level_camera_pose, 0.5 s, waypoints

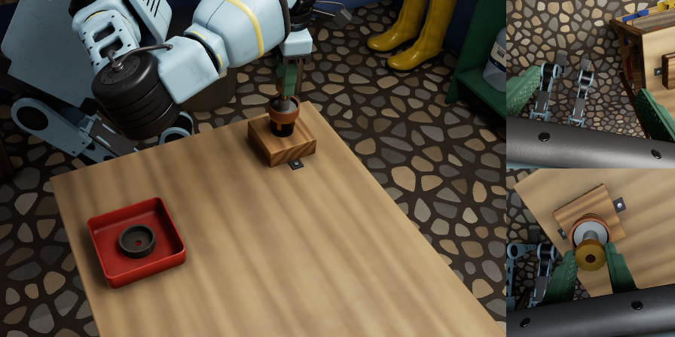R 69 629 823, 0 100 -1, 20 -1 -98, 32. L 95 519 1097, 0 100 0, -4 0 -100, 110. Camera 782, 1 72 70, 100 -2 0
R517657456500600499520499402032 L524630524500600500496500400110

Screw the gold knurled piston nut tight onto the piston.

R517661456500600500490500401000
